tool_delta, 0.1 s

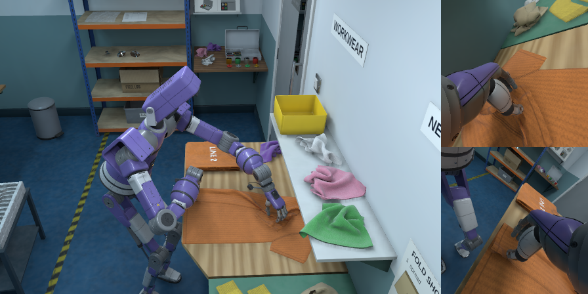R -134 1307 1525, 0 100 1, -4 -1 100, 32, tips 15 24 124, 21 71 125, 4 70 125, -13 71 122. L 262 1306 1346, -1 100 1, -69 -1 72, 42, tips 15 -19 124, 21 -75 125, 4 -76 125, -13 -76 122. Base. Camera 2141, 0 56 83, 100 -1 0

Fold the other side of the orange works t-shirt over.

R503504503501500498500t500501500i500500500m500500500r500500500 L505489503502500502501t500500500i500500500m500500500r500500500 B500500500
